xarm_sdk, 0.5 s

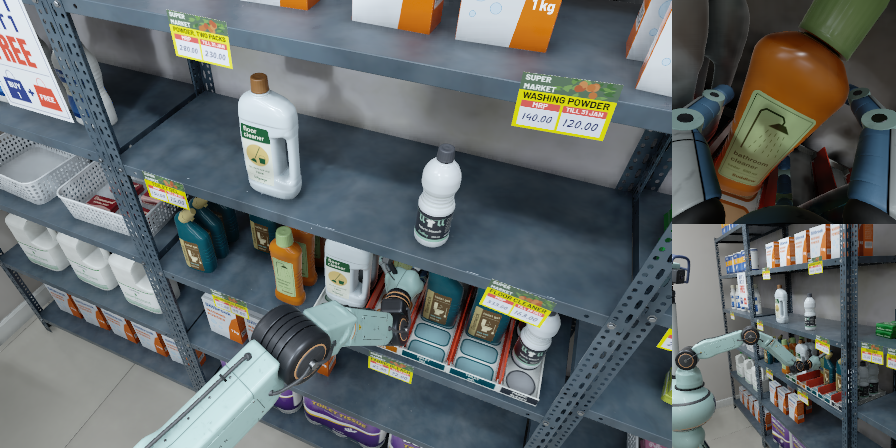R 825 -204 144, 100 8 -4, 8 -100 0, 125, tips 0 -69 147, 61 36 147, -61 36 147. Base. Camera -40 -375 1071, 66 30 -69, 41 -91 0
arm.set_servo_cartesian([824.6, -203.9, 144.1, -175.0, -87.8, -0.2])
arm.set_gripper_position(746)
arm.move_thumb(0.0, -68.9, 146.8)
arm.move_index(61.3, 36.0, 147.0)
arm.move_middle(-61.5, 35.9, 146.5)
base.move(0.0, 0.0, 0.0)

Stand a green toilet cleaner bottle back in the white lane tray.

arm.set_servo_cartesian([810.4, -206.4, 146.6, -175.2, -87.8, -0.1])
arm.set_gripper_position(745)
arm.move_thumb(0.0, -69.0, 146.7)
arm.move_index(61.9, 36.7, 146.5)
arm.move_middle(-61.7, 36.1, 146.7)
